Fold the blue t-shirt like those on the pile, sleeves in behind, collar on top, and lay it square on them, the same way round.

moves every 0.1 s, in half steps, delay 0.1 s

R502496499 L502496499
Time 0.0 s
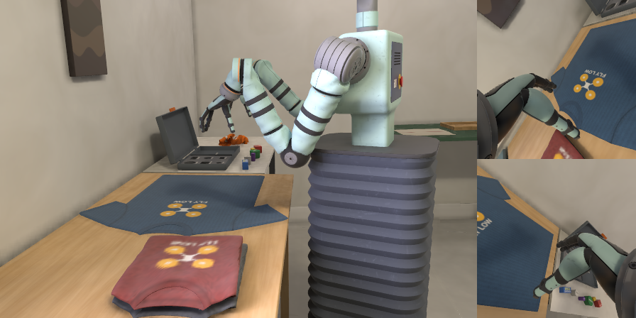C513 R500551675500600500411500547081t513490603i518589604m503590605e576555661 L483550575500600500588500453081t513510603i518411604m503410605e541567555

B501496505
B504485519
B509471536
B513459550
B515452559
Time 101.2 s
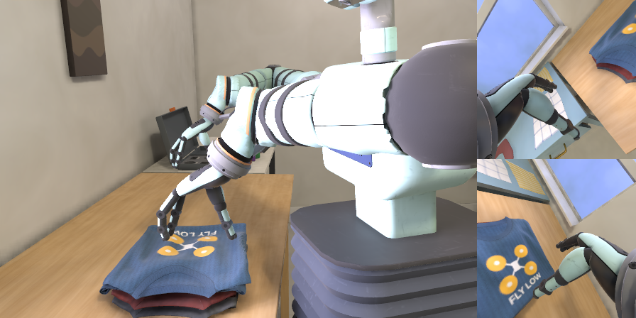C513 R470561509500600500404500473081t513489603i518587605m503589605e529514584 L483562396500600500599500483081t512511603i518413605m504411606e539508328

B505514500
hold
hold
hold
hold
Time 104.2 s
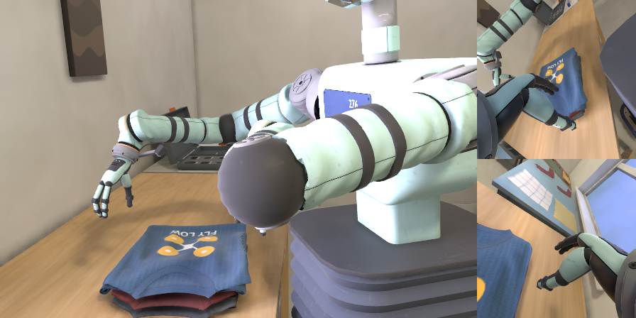C513 R425582484500600500448500414067t513501605i518581606m504580605e493546550 L505579447500600499546499411067t512499605i518421606m504419605e506529352

R472534481498482501500t500503500i500499500m500499500 L518536541502526499500t500502500i500499500m500500499
R476536483499484503500t500501500i500499500 L516536537501526502500t500495500i500504500m500502500
R480536485501484502500 L516538533501526502500t500506498i500496499m500499500
R483536485501484502500 L515538529502524499500t500503499i500498499m500502500
R488534486501486502500t500499500 L513538525502522499500t500494500i500504500m500504500
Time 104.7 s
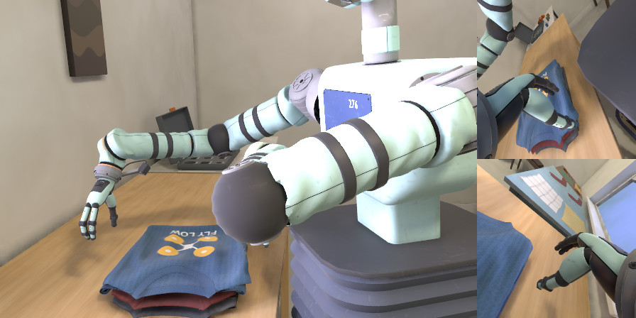C513 R417593479501600500464500407066t513500605i518579605m504579605e487552538 L509590458500600500522500402064t513498605i518422606m504421605e503538362

R494534487501488502500 L509538520501522502500t500500499i500499500m500501500
R495536489501488502500 L507538517501522502500t500491500i500505500m500502500
R498536490501488502500 L507536514500520500500t500504499i500498499m500497500
R499536491500490500500 L505538511500518500500m500498500
R499536491500492500500 L503538508500516500500
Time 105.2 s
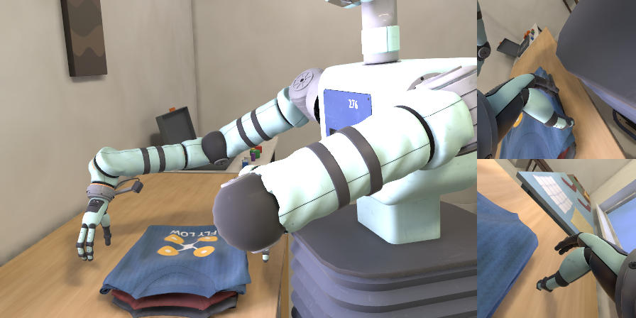C513 R415604476500600500476500403067t513500605i518579605m504579605e485555529 L511601463500600500501500400060t513495605i518424605m504423605e503543368

R500538493501494502500 L503540505500516500500
R501538494501494502500 L503542505500514500500
R503536493500494500500 L503542505500512500500t500501500
R501534494500494500500 L502542503501510502500
R502530496501496502500 L501540502501510502500
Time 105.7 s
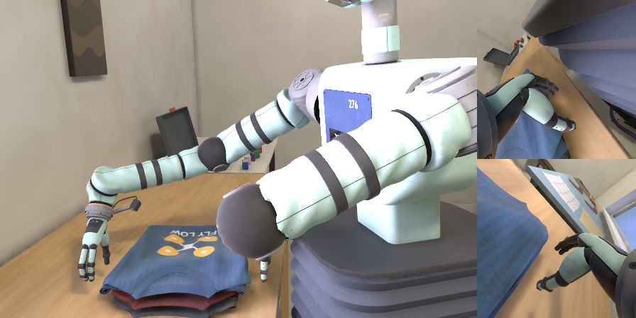C513 R414616475501600500482500402067t513500605i518579605m504579605e484558520 L511614465500600499487500401066t513500604i518422605m504422605e504548373

R502528496501496502500 L503536501500508500500
R502524496 L503530501500506500500
R503518498 L502524499500506500500
R503508498 L502512499
hold
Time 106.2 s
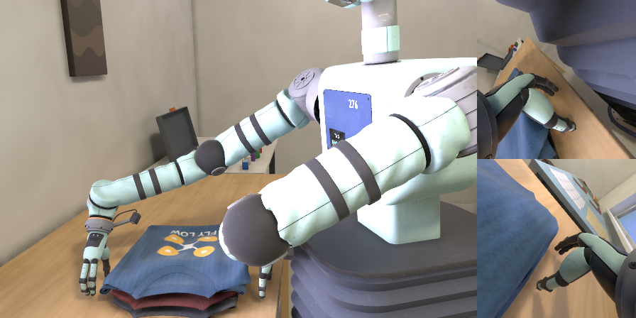C513 R414623474500600500485500401067t513500605i518579605m504579605e483558513 L511623466500600500480500402066t512500604i518422605m504422605e505552376

R503496501
hold
R504496499500498500500
hold
hold
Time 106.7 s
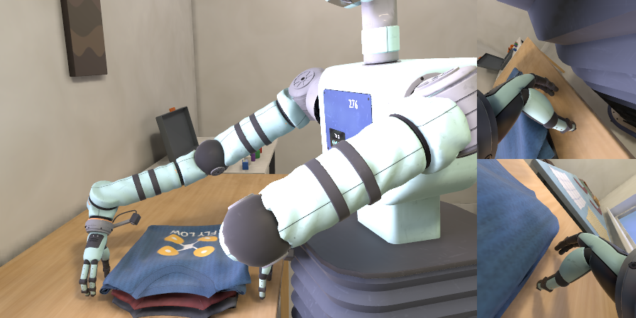C513 R414624474500600500485500401067t513500605i518579605m504579605e482558513 L511623466500600500481500402066t512500604i518422605m504422605e505552376

R506496498 L500498500
R510496498 L497498499
R513496498 L494498499
R513496498 L493498500
R514498500 L491498501
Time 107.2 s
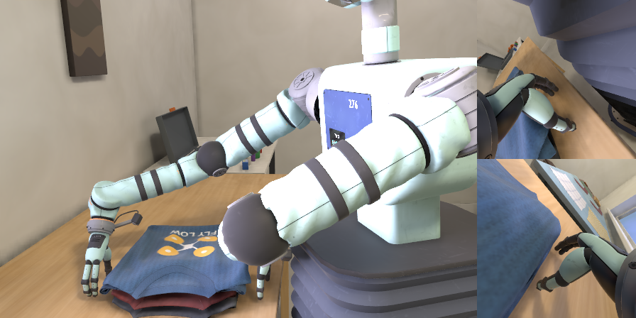C513 R415624474500600500485500401067t513500605i518579605m504579605e483559514 L510624466500600500481500402066t512500604i518422605m504422605e505552376

R516498499 L490498500
R515496497 L489498498
R516496499 L490500500
R516498499 L490500500
R516498499 L490498500
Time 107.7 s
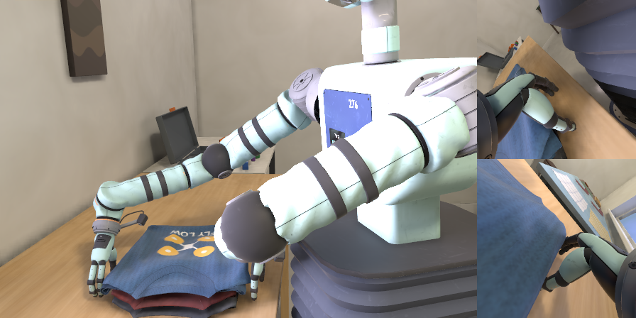C513 R419624474500600500485500401067t513500605i518579605m504579605e486562519 L506624466500600500481500402066t512500604i518422605m504422605e504551377

R515498497 L490498500
R513498498 L490498500
R513498498 L490498500
R513498498 L493498500
R512498499 L494500499
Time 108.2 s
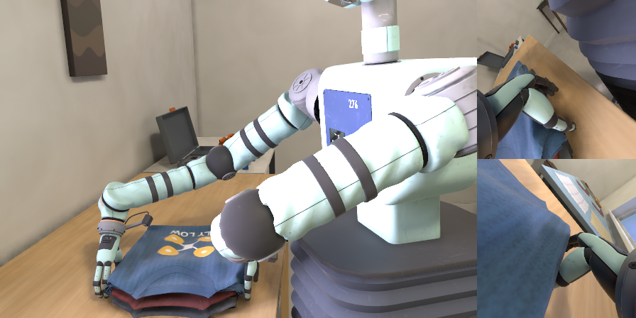C513 R422625473500600500485500401067t512500605i518579605m504579605e489564523 L503624467500600500480500402066t512500604i518422605m504422605e504551378

R510496498 L496498498
R508496497i500499500 L499498498
hold
Rt500501500i501499500
hold
R502496499 L504496499
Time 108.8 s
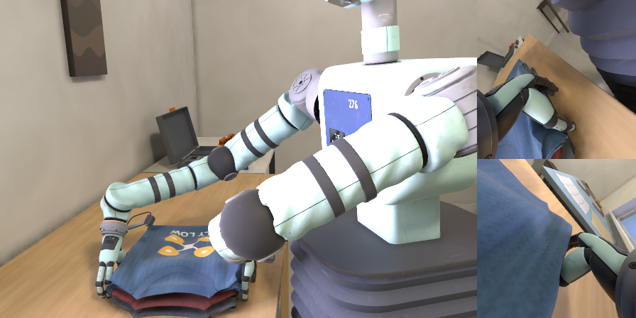C513 R423625473500600500485500401066t512500605i517578605m504579605e489565523 L502625467500600500481500402066t513500604i518422605m504422605e504551378

R493494500t501500500i501500501 L513494498
R481492501 L523494498
R477490502 L529490497
R477484502 L529486497
R483478500i500500499 L522482497
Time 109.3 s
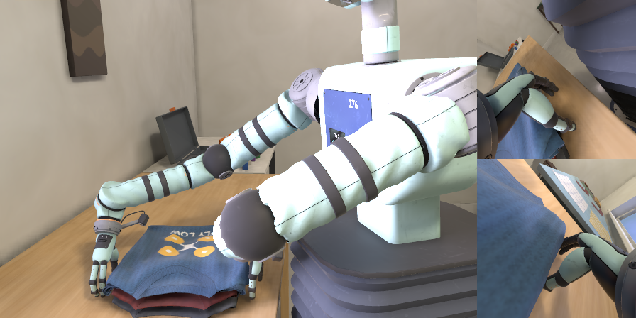C513 R418624474501600500486500401066t513500605i518579606m504579605e487563520 L506623466500600500481500402066t513500604i518422605m504422605e504551377

R490476500 L515476497
R496470501 L510470500
R498464501 L507466500
R500458500 L506460498
R500454500 L506456498
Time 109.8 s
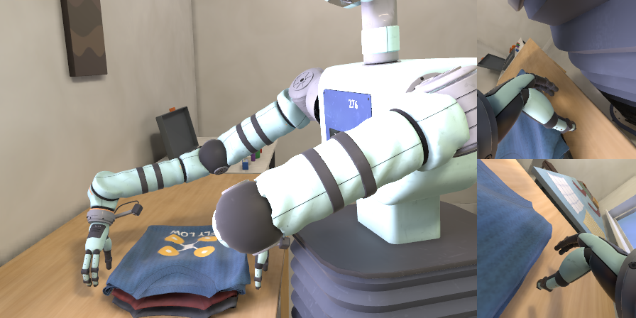C513 R416616474500600500485500401066t513500605i518579605m504579605e484559519 L509616466500600500481500402066t513500604i518422605m504422605e503547376

R501454497 L506454498
R502454499 L506456498
R502458499 L504462499
R502466499 L503468501
R503480498 L502480499
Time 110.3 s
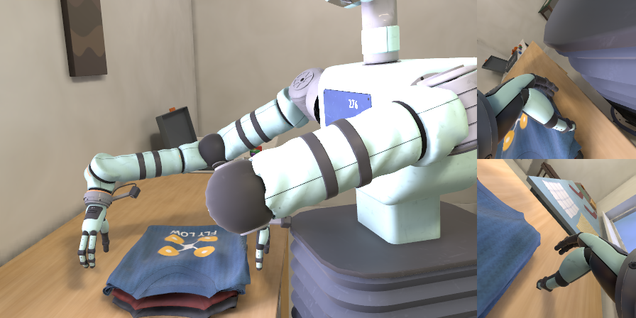C513 R415605474500600500485500401066t513500605i518579605m504579605e483556523 L510605466500600500481500402066t513500604i518422605m504422605e500540374

hold
hold
hold
R513496498 L491498501500498500500
R526496499500498500500 L480498502500496500500
R534496501500496500500 L472498502501494502500
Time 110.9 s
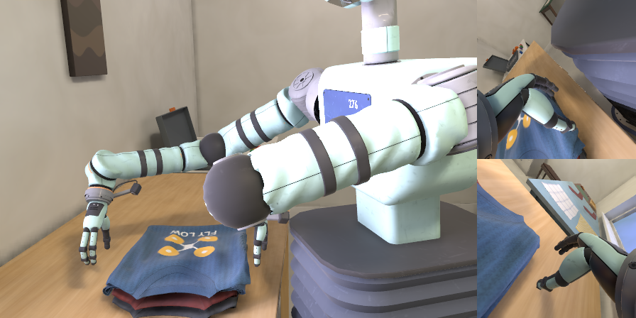C513 R417604474500600500486500401066t513500605i518579605m504579605e484556525 L508604466500600500482500402066t513500604i518422605m504422605e500538374

R538498498500496500500 L468498503501492502500
R539500497500496500500 L463500503500492500500
R540500499500496500500 L463500503500492500500
R538502498500496500500 L468502503501492502500
R533504499500496500500 L472504502501494502500
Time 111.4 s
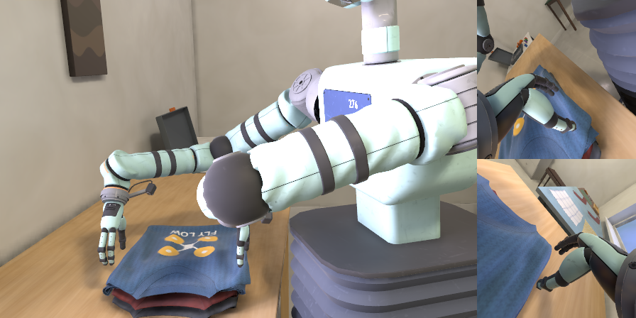C513 R427605474500600500489500401066t513500605i518579605m504579605e489559533 L498605468500600500489500401066t513500604i518422605m504422605e500538376

R528506498 L477506502500496500500
R520506498499498498500 L484508501
R515514497 L490512500
R510520498 L493518497
R509524499 L496526498
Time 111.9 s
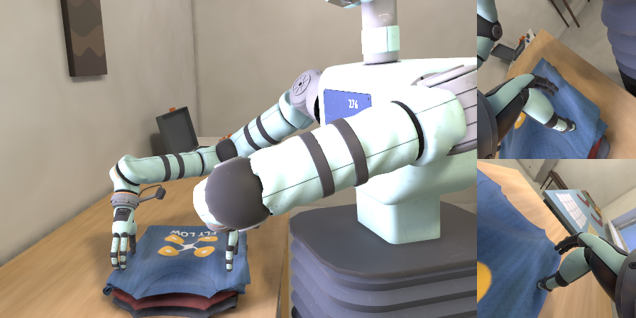C513 R432609473500600500491500400066t513500605i518579605m504579605e493563535 L492609468501600500491500400066t513500604i518422605m504422605e500541377

R508526497 L497528499
R506524498 L500524500
R504518499 L502520499
R502510499 L503510498
hold
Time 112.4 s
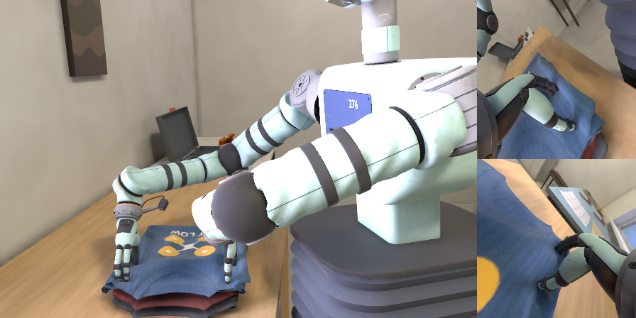C513 R433615473500600499491499400066t513500605i518579605m504579605e495565534 L492615468500600500491500400066t513500604i518421605m504422605e502545379

L502502499
Ri499500501
hold
Li499500501
Rm500499501 Lm500499501
hold
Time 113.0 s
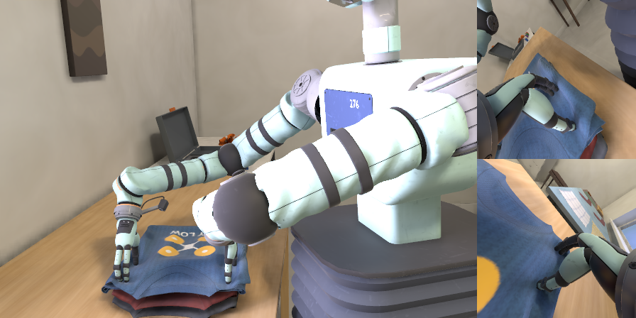C513 R433615473500600499491499400066t513500604i518578606m504579605e494565534 L492615468500600501491501400066t512500604i518421605m503422605e502546378

R503500501
L501500497
R503500501i500500499 L499500498t501500500
R504500499 L497500499498502501500
L497500499498506501500
R507500500 L496500501498506501500
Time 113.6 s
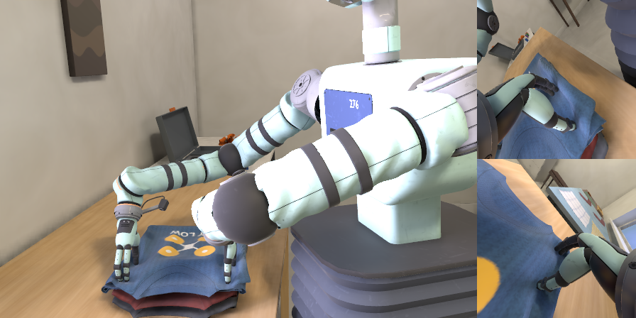C513 R433615473500600499491499400066t512500604i517578605m503578606e495565534 L491615468500600501490501401066t513500604i517421606m504421606e502546379

R507500500502498499500 L494502499498506501500
R507500500 L494502499498506501500t499500500i500500499
R507500500500498500500 L494500499500506500500
R507500500 L492500498499506498500
R506500498m501500500 L492500498497506499500m498499500
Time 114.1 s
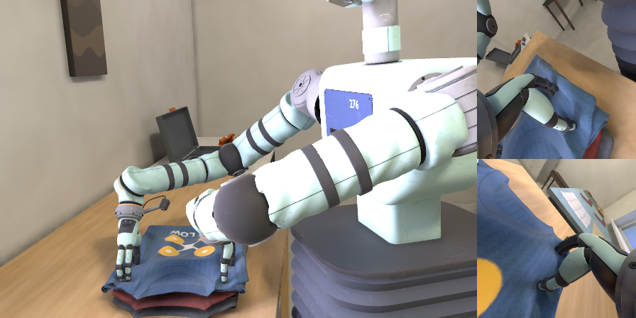C513 R434615473500600500492500400066t512500604i517578605m503578606e495565535 L490615469500600501484501401066t514500604i517421605m504421606e502546380

R506500498 L494500499498504501500
R507500500 L496500498498504501500t499500500i501501500m498500499
R507500500m500501500 L496500498
Lt498501501
Li500502501
